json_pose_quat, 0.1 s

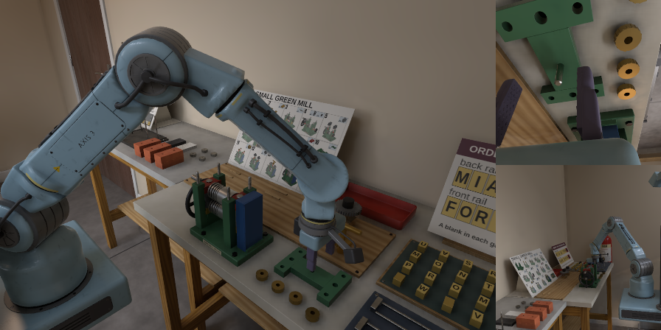R 443 -407 915, 0 0 -100, -100 0 0, 58. Base. Camera 0 -670 1369, 64 64 -42, 71 -71 -1
{"arm": {"position": [0.443, -0.407, 0.915], "rotation": [0.002, 0.706, -0.709, -0.001], "gripper": 0.058}, "base": [0.000, 0.000, 0.000]}

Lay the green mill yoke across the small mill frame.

{"arm": {"position": [0.443, -0.401, 0.904]}}
